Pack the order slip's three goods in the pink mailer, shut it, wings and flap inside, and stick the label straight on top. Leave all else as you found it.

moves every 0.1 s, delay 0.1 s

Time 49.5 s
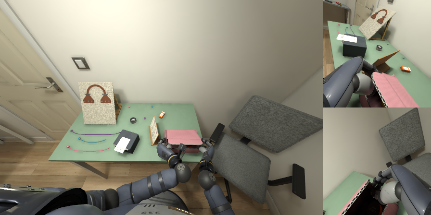C547 R558656324468542585594500535004t516536624i524556625m508555625r490543556l478541551e570630198 L508656325521557580597500475000t516460624i524446625m507447625r490457556l478458550e449636252 E508547

Rt499495500i500508500m499509500r500499503
Rt499497500i500504500m499505500r500498507l501498506
Rr500499504l501499504
R500500499i500499500r500500504l500500503
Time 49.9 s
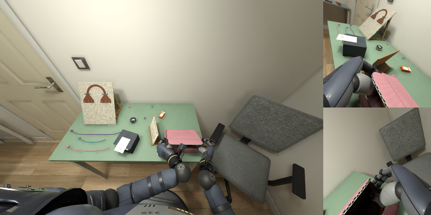C547 R558656324468542585594500535019t516531624i524564625m507564625r490541561l478539556e570630198 L508656325521557580597500475000t516460624i524446625m507447625r490457556l478458550e449636252 E508547

R501499490m500499500r500500502l500500502
R503498479t500497500i500502500m500502500r500500502
R503496477497497499500t500489500i500511500m500511500r500500502l501500501 Lt498485494i497509496m499506497
R503494482494493498500t500481500i500519500m500519500l501500501
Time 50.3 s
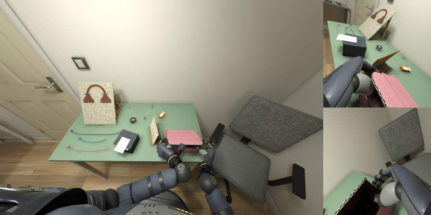C547 R558656319468542585594500535019t515530624i524564625m507564625r490541564l478539558e570628193 L508656325521557580597500475000t516460624i524446625m507447625r490457556l478458550e449636252 E508547

R503491488491490498500t500476500i500524500m500521500r500499501
R502489492489489498500t500481500i500518500m500518500r500499501e553484508
R500485493488487497500e556482516
R500482494487487497500e554480519
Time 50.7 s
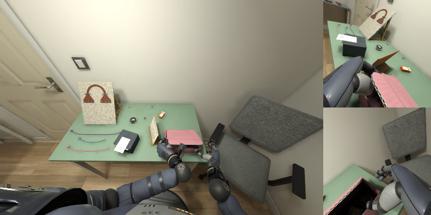C547 R559653313459553574588502547069t515505625i524589625m507588626r490540566l479539559e587622191 L508656325521557580597500475000t515460624i523446625m506447625r490457556l478458550e449636252 E508547

R499479495487487497500e550479524
R498478496488486497500e546477528
R497476499488486497500e541478532
R496474502488487497500e534480537
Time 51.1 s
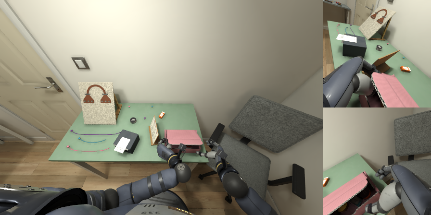C547 R558644309449568553577509563077t515501625i524592625m507593626r490540566l479539559e609613201 L508656325521557580597500475000t515460624i523446625m506447625r490457556l478458550e449636252 E508547

R494474505488487498500
R492475509488486498500
R491476515488486498500
R489478520487486498500
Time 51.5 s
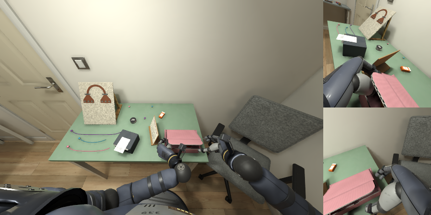C547 R555632311444579525561519576077t515501625i524592625m507593626r490540566l479539559e621605225 L508656325521557580597500475000t515460624i523446625m506447625r490457556l478458550e449636252 E508547

R487481525487486498500
R485484529488486498500
R483489532489486498500 Lt498484494m500506498
R482493534489486498500
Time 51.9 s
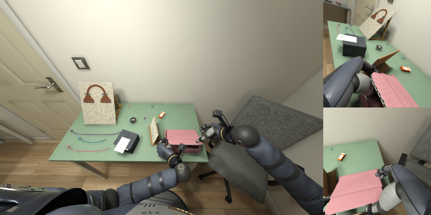C547 R550625320444583501547531582077t515501625i524592625m507593626r490540566l479539559e618606244 L508656325521557580597500475000t515460624i523446625m506447625r490457556l478458550e449636252 E508547

R482500535489486498500
R481508534489487499500
R480517532489487499500
R481524529489486498500
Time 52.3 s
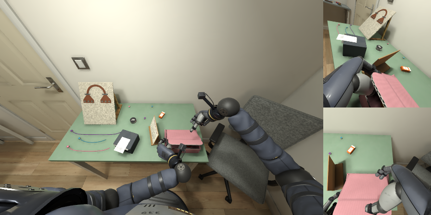C547 R541626335449581471528547584077t515501625i524592625m507593626r490540566l479539559e604605271 L508656325521557580597500475000t515460624i523446625m507447625r490457556l478458550e449636252 E508547

R482531525489486498500
R483537521490487499500
R484541517490487499500
R486543513490487499500
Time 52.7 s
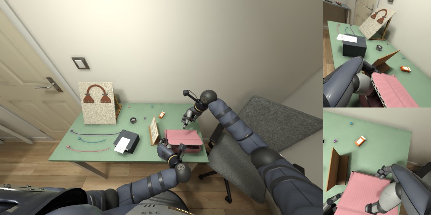C547 R534638344458576450513559579077t515501625i524592625m507593626r490540566l479539559e594604281 L508656325521557580597499475000t515460624i523446625m507447625r490457556l478458550e449636252 E508547

R490538506493490499500
R495529498496494500500
R499521494498498500500
R500517493
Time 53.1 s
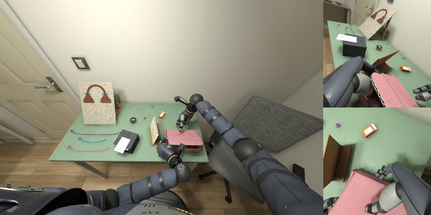C547 R530654346468569435501569573077t515501625i524592625m507593626r490540566l479539559e582604287 L508656325521557580597499475000t515460624i523446625m507448625r490457556l478458550e450636252 E508547

R500510495
hold
R500501499t500501500 Lt497484493i499508497m499505497
hold
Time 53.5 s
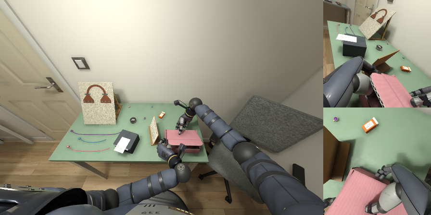C547 R529658344468569435501569572077t515500625i524592625m507593626r490540566l479539559e582606286 L508656325521557579597500474000t515460624i523446625m507447625r490457556l478458550e449636252 E508547

Rt500502500 Lt498486495i499507498m499504498
Lt499494498i499503499m500502499
R500501500 Lt500501500i499500500m501500500
Rt499502500 Lt500502500i499498500m500498500
Lt500503500i500497500m500497500
Lt500504500i500496500m500496500
Rt499503500 Lt500507500i500492500m500491500r500500503l500502503
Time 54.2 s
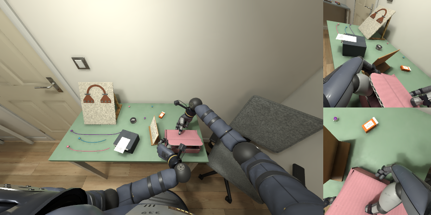C547 R529659344468569435501569572078t515500624i524592625m507593626r490540566l479539559e582606286 L508656325522557579597500474005t515464624i523443625m507444625r490457556l478458550e449636252 E508547

Li500494500r500501504l500501503
Rt499504500 Lr500502507l501502506
Lr500501504l501501503
Lr500500504
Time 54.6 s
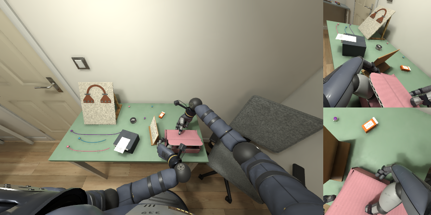C547 R529659344468569435501569572077t515500624i524592625m507593626r490540566l479539559e582606286 L508656325522557579597500474018t515470624i523437625m507436625r490459561l478460555e449636252 E508547

L498499490m499500500r500500502l500500502
L495497478500501501500r500500502l500500503e496502476
Rt499504501 L493495476499505504500r500500502l500500502e489502474
L493494481497511508500l500500502
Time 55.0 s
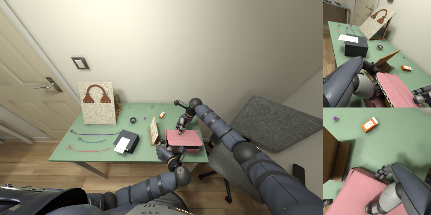C547 R529659344468569435501569572077t515501624i524592625m507593626r490540566l479539559e582606286 L507656320522557579596500473019t515470624i523437625m506436625r490459564l478461558e448636247 E508547

L494495488497514510500r500501501l501500501
R500501500501500500500t499503500 L494496494497514511500
R500502498507500500500 L495496495497514511500
R500504494514500500500 L495495495497514511500
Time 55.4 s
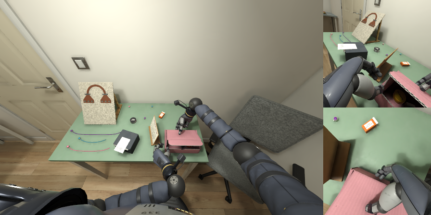C547 R529658344468569435501569572076t515501625i524592625m507593626r490540566l479539559e582606286 L505654314527564571589512455019t515470624i523437625m506436625r490460566l479461559e439636245 E508547

R501505491518500499500 L495495494496515511500
R501506492520500499500 L496495494496515511500e478496510
R500507493520500500500 L496496494497514511500e480495511
R499507493518500500500 L496496495497514511500
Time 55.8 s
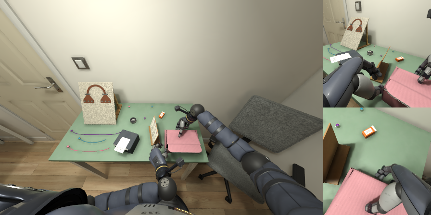C547 R530660343469583454502549587075t516502624i524592625m507593626r490540566l479539559e590611277 L503652311531573561573523436019t515470624i523437625m506436625r490460566l479461559e429635248 E508547

R500505494512500500500 L498496495496514510500
L499496495496514510500
R500502499502500500500t498500500 L501497495497515511500
Rt498499500 L503498495497515511500
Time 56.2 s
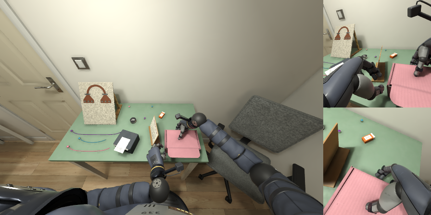C547 R529662341469590469502533594073t516505625i524592625m507593626r490540566l479539559e594614269 L502651308530581550553529421019t515470624i523437625m506436625r490460566l479461559e422632252 E508547

Rt498498500 L507499496496514511500
L510499495496514511500e499497515
Rt499498500 L515500495497515511500e504498517
L519502496497515511500e510501515
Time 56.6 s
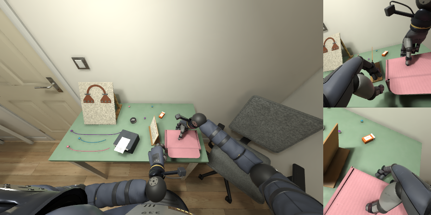C547 R529662341469590470502533595075t515503625i524592625m507593626r490540566l479539559e595614269 L504650305526588539529532410019t515470624i523437625m506436625r490460566l479461559e420631257 E508547

Rt499499500 L524504496496514510500e517502515
L527504496496514510500
Rt499499500 L528504496496515511500
L528504496496515511500
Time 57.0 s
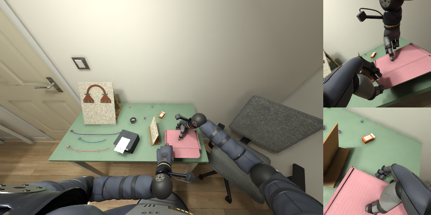C547 R529662341469590470502533595076t515501625i524592625m507593626r490540566l479539559e595614269 L514652303518594529503529404019t515470624i523437625m506436625r490460566l479461559e426631263 E508547

L527505496497514510500
L525506497497513509500e522498515
L517510498497509507500
Rt500500499 L508515500499504503500
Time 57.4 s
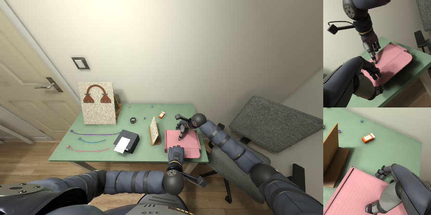C547 R529662341469590470502533595077t515501625i524592625m507593626r490540566l479539559e594614269 L526655301508597522478523405019t515470624i523437625m506436625r490460566l479461559e437631270 E508547

L502517500
L500516500500501500500
L500516502
Rt500500501 L500516504
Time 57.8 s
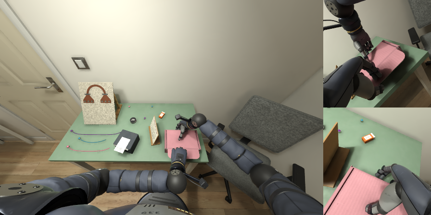C547 R530663341469590470502532595077t515501624i524592625m507593626r490540566l479539559e595615269 L528662301506598521473521406018t515470624i523437625m506438624r490460566l479461559e438632270 E508547

L499516507501499499500
L499515510503499499500i501498501m501497502
Rt500501500 L498510500505500499500i501497501e496500499
L498504487507500498500i501497501m501495503e495502493
